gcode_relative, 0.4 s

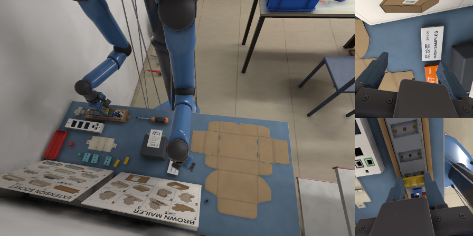R 330 -195 67, 0 0 -100, -94 -35 0, 39. L 388 360 107, 0 0 -100, 0 -100 0, 94. Base. Camera 504 496 921, -34 -30 -89, -50 86 -10

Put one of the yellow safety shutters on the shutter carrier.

T1 G91 G1 X0.0 Y-0.3 Z-15.3 A0.0 B0.0 C0.0 S34.1
